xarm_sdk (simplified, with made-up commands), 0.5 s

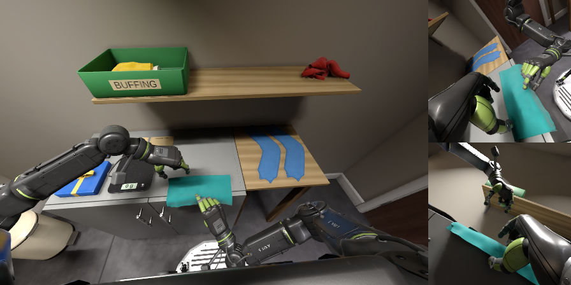R 309 37 796, 83 47 -32, 28 14 95, 28, tips 15 17 124, 15 77 125, 6 44 74, -10 40 66, -21 39 60. L 368 109 924, 2 -7 -100, -10 99 -7, 44, tips 15 -7 124, 15 -87 125, 7 -44 74, -10 -40 66, -22 -39 60. Base. Camera 100 -5 1380, 67 -5 -74, -8 -100 0
right.set_servo_cartesian([309.5, 37.1, 796.3, 108.4, -0.7, 119.2])
right.set_gripper_position(251)
right.move_thumb(14.9, 17.0, 124.4)
right.move_index(15.3, 76.5, 125.0)
right.move_middle(6.4, 44.1, 73.8)
right.move_ring(-9.8, 40.3, 66.3)
right.move_little(-21.1, 38.6, 59.8)
left.set_servo_cartesian([367.7, 109.0, 923.7, -175.9, 0.5, -174.4])
left.set_gripper_position(388)
left.move_thumb(14.7, -6.6, 124.2)
left.move_index(14.6, -87.0, 125.5)
left.move_middle(6.5, -43.8, 74.3)
left.move_ring(-9.8, -40.3, 65.7)
left.move_little(-21.5, -39.4, 59.8)
base.move(0.0, 0.0, 0.0)

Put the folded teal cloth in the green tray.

right.set_servo_cartesian([303.0, 37.8, 792.6, 108.3, -0.6, 119.2])
right.set_gripper_position(313)
right.move_thumb(14.8, 11.9, 124.4)
right.move_index(15.3, 80.9, 125.0)
right.move_middle(6.4, 43.6, 73.3)
right.move_ring(-9.8, 40.3, 66.2)
right.move_little(-20.8, 38.6, 59.8)
left.set_servo_cartesian([367.4, 109.0, 923.8, -175.9, 0.5, -174.4])
left.set_gripper_position(390)
left.move_thumb(14.6, -6.4, 124.2)
left.move_index(14.6, -87.2, 125.5)
left.move_middle(6.5, -43.0, 73.7)
left.move_ring(-9.9, -40.2, 65.3)
left.move_little(-21.4, -39.4, 59.9)
base.move(0.0, 0.1, 0.0)
